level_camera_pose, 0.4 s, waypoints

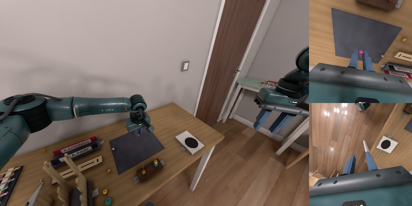R 360 238 245, 0 100 1, -92 -1 38, 31. L -86 422 382, -9 98 15, -85 0 -53, 15. Base. Camera 538, 0 52 86, 100 0 0
R590560311500600501408499538031 L478605345491598515415500447015 B500500500

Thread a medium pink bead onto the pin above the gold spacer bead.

R590560311500600502408499539031 L478605346491599515415500447011 B495498506
